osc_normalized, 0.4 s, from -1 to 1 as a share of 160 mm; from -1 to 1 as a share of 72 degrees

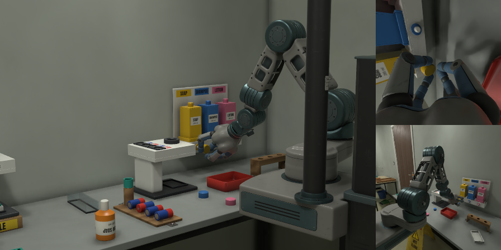R 594 -157 89, 79 -6 -60, -37 74 -56, 20, tips 0 -31 156, 9 0 157, 0 8 157, -31 0 156. Base. Camera -803 1274 528, 71 -68 -16, -69 -72 -1

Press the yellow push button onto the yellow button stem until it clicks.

[0.077, 0.001, 0.009, -0.003, -0.021, 0.000, 0.94, 0.000, 0.000, 0.000, 0.000, 0.000, 0.000, 0.000, 0.000, 0.000, -0.003, -0.006, 0.000, 0.000, 0.000, 0.000]
